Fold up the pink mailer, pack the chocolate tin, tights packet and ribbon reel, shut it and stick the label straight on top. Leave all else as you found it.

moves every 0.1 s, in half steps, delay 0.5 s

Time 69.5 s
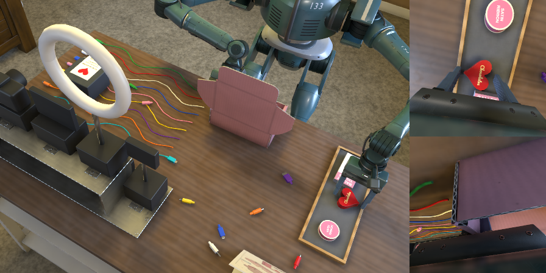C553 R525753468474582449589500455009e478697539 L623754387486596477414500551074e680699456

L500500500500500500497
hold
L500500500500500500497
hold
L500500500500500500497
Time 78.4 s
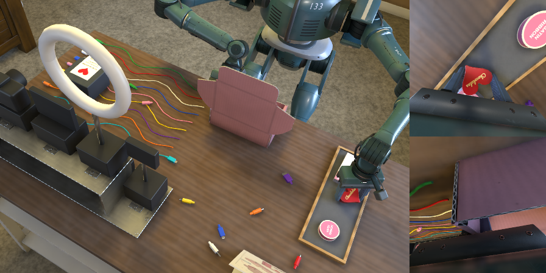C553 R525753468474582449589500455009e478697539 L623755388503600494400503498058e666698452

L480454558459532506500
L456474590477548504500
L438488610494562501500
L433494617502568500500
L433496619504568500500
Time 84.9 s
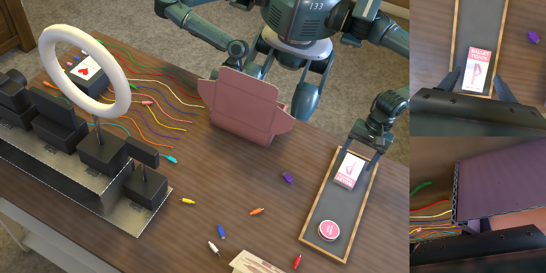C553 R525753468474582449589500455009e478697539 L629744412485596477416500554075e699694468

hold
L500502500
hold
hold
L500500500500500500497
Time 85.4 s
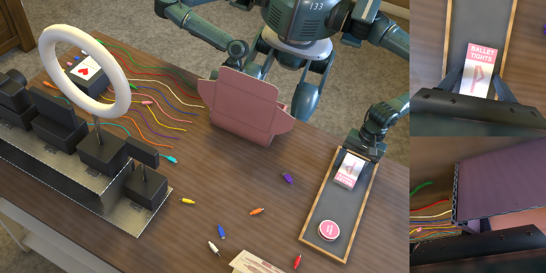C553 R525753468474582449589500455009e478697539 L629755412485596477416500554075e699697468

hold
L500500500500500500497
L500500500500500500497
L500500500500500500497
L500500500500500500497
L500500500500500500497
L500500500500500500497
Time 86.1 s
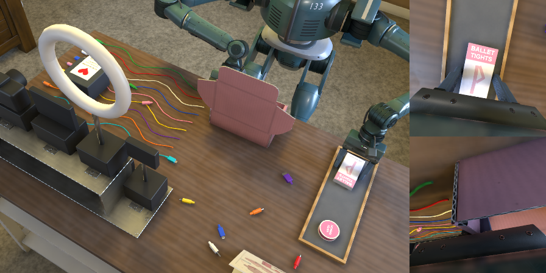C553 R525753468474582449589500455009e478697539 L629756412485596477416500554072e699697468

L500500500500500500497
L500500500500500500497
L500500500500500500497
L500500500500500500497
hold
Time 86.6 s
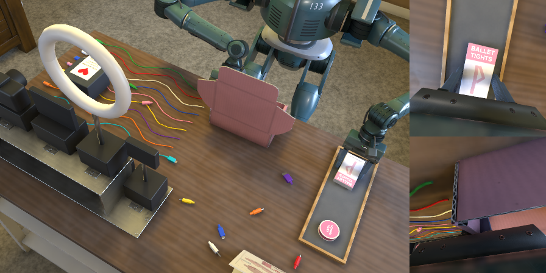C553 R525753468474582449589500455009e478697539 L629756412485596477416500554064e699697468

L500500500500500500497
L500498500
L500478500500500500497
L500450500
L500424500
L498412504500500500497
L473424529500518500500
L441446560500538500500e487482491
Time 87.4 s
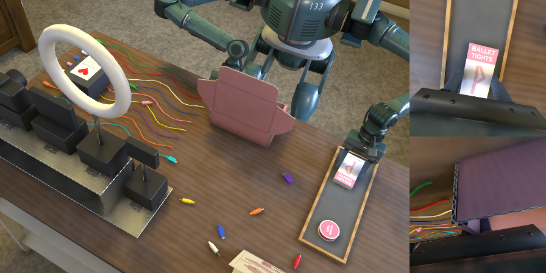C553 R525753468474582449589500455009e478697539 L629755412485596477416500554059e699697468

L419470584500554500500e479482486
L409484593500558500500
L407490597500560498500
L407490597500560500500
L405492592502562500500
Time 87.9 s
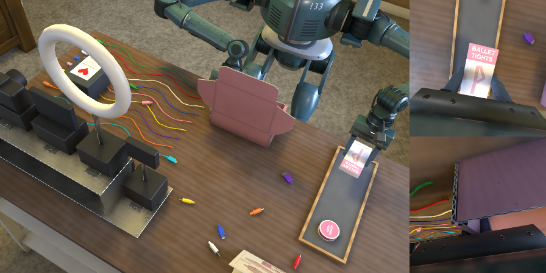C553 R525753468474582449589500455009e478697539 L626737416483596478421500561059e698693468

L400494588502562500500e430484462
L391496575500562500500
L387498562500564500500
L380502547500564500500
L377506537500562500500
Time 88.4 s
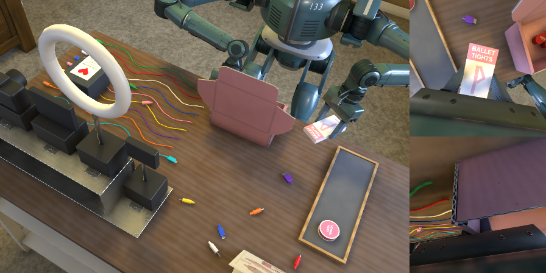C553 R525753468474582449589500455009e478697539 L602733440475596489462500593059e687690461

L388520528500556500500
L407536520500546500500
L440556514500528502500
L469568507e472526499
L473562509
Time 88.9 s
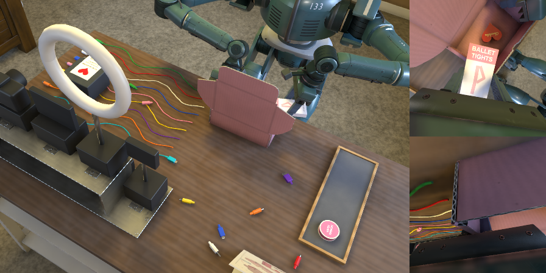C553 R525753468474582449589500455009e478697539 L573732457473596505519500598059e659688451

L460544518
L460528520500500500500
L477520512
L492514503
L498508500
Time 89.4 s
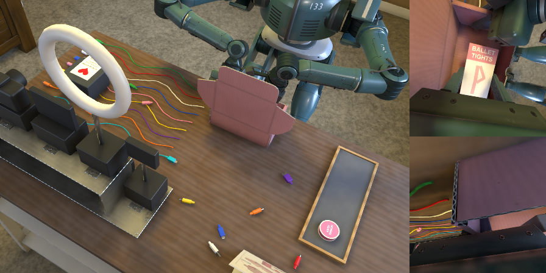C553 R525753468474582449589500455009e478697539 L555745462476596513545500589059e643694450

hold
L500500500
hold
hold
L500500500500500500511
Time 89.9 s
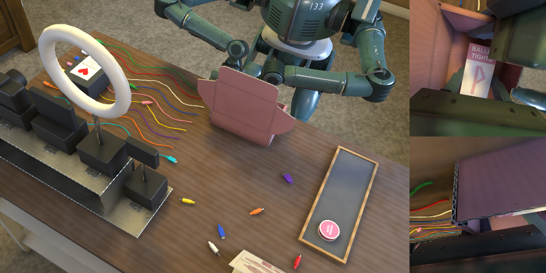C553 R525753468474582449589500455009e478697539 L549751465476596513545500589059e637696451

hold
hold
hold
L502480500
L506432499
L523402494500492504500
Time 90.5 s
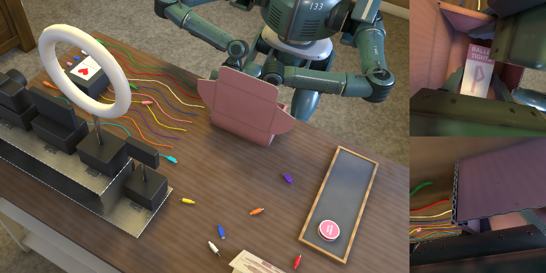C553 R525753468474582449589500455009e478697539 L549751465475596513545500589069e637697451

L562418483501472512500
L598454472504454519500
L616478466506446523500
L619488463505446525500
L616492452505444527500
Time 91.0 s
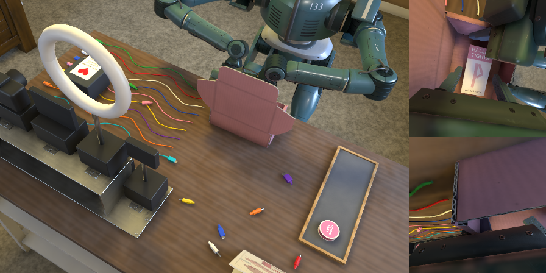C553 R525753468474582448589500455009e478697539 L550740464474596512543500590070e639691451

L606492431504442523500
L589494407502442514500e595506551
L565494384501448506500e553496532
L542496370500452502500
L525496364500456500500
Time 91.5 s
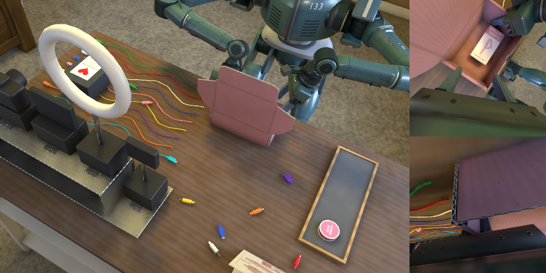C553 R525753468474582449589500455009e478697539 L578732455453588498498502600070e679693456

L519496361500458500500
L517496361498458500500
L517498361498456500500
L517498363498456498500
L519496363500458498500
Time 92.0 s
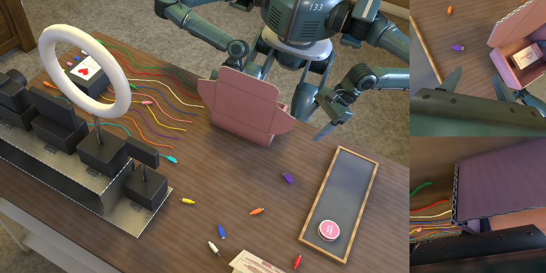C553 R525753468474582449589500455009e478697539 L594731425453585476454499589070e691694462

L519494363498458500500
L519494363498456500500e414486473
L516508375498460500500
L510540407498472500500
L506564444498482500500
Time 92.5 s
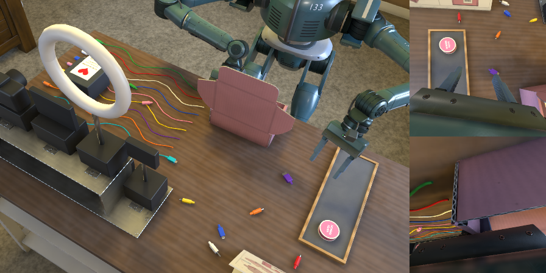C553 R525753468474582449589500455009e478697539 L599731394464585462426500568070e682694457

L501548472
L497520490
hold
hold
hold
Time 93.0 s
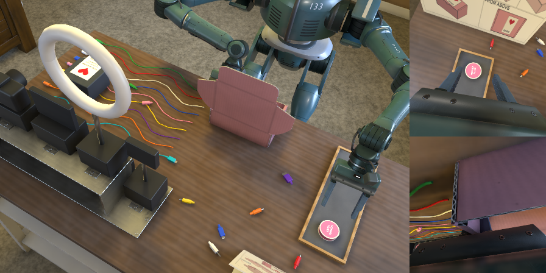C553 R525753468474582449589500455009e478697539 L604738363479585452408499540070e659695451

hold
L498520500
L496542498
L496560498
L498558500
L500546500
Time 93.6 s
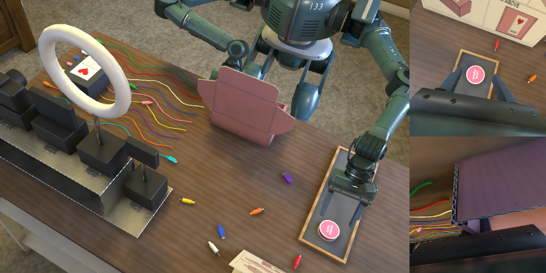C553 R525753468474582449589500455009e478697539 L604740362479585451408500539070e658696450

L500532500
L498520500
L500510500
hold
hold
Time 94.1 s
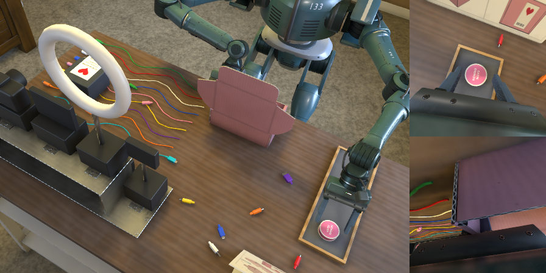C553 R525753468474582449589500455009e478697539 L603752362479585451408500539070e657701450

hold
L500500500500498500497
hold
L498500500500500500497
hold
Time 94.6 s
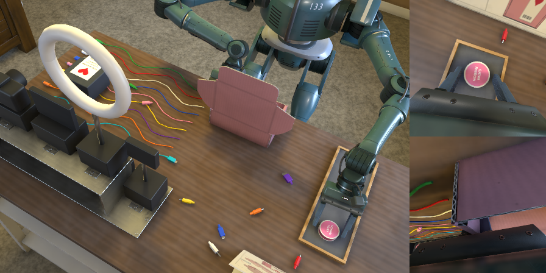C553 R525753468474582449589500455009e478697539 L603755362479585451408500539070e657703450

L500500500500500500497
hold
L502500500500500500497
hold
L500500500500500500497
hold
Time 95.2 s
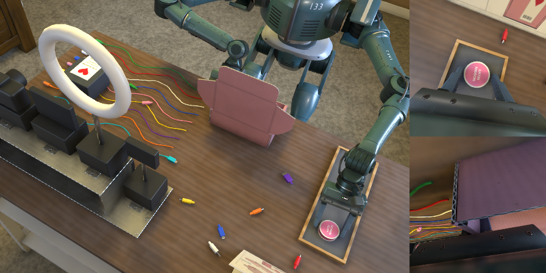C553 R525753468474582449589500455009e478697539 L603755362479585451408500539062e657703450

L500500500500500500497
hold
L500496500500500500497
L500472500
L500444500500500500497
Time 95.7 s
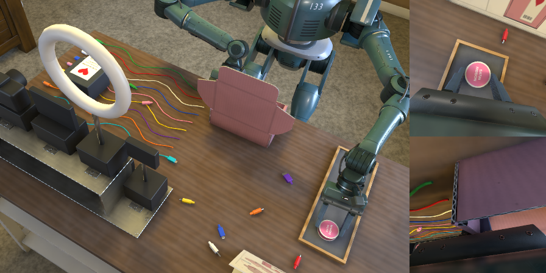C553 R525753468474582449589500455009e478697539 L603755362479585451408500539056e657703450

L500418502
L501410508500502500500
L498414534500510500500
L493428564500520500500
L487460597502532498500
L481488621502538498500
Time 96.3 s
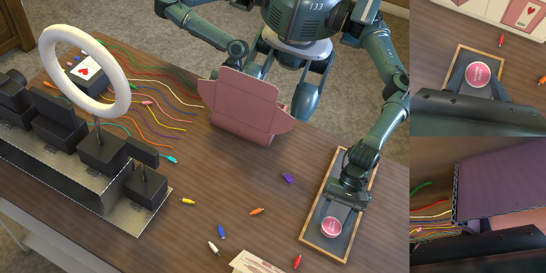C553 R525753468474582449589500455009e478697539 L603745362479585451408500539055e658698450

L479506635502542500500
L479506637502542500500e575502530
L481508637502542500500
L479506637502542500500
L479506637502544500500
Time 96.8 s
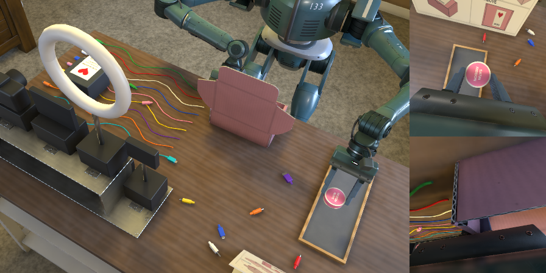C553 R525753468474582449589500455009e478697539 L601730380471585456417500556055e672693454

L479506637502544500500
L481508637502544500500
L477506634502544500500
L460506628502548500500e494496497
L437506620502554498500e466490478
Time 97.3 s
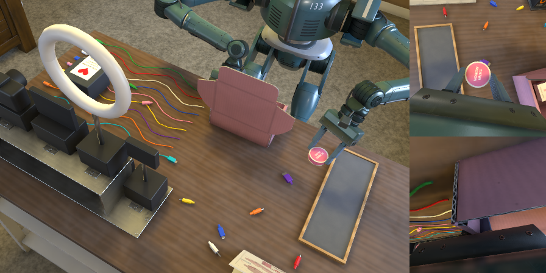C553 R525753468474582449589500455009e478697539 L596730411457585468440500580055e686694460

L411506597500562498500e426498458
L392506573500566500500e397504451
L380506551502566500500
L379508537500562500500
L394518529500552500500
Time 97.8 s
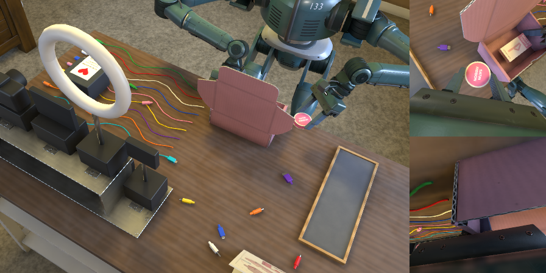C553 R525753468474582449589500455009e478697539 L589731445448585488477500597055e692695463

L419538523500538500500
L446554516500522502500
L464558512
L481546508
L489526505500498500500
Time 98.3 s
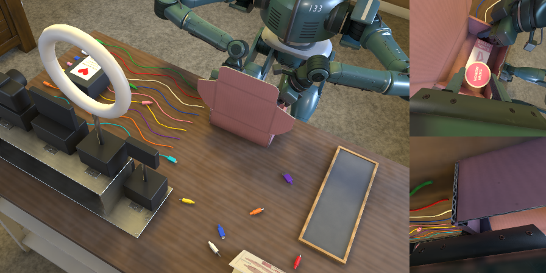C553 R525753468474582448589500455009e478698539 L558734462451585520537500593055e659696451

L496514502
L500508500
hold
hold
hold
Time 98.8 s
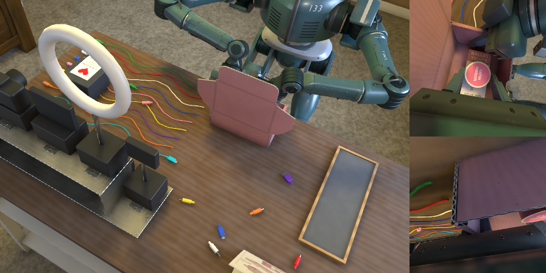C553 R525753468474582448589500455009e478698539 L549745465453585524545500589055e649702450

R500508500 L500500500500500500511
R500512500 L500492498
R500514500 L507454495
L517418488502500502500
L548418469505500511500
L574444450508500517500
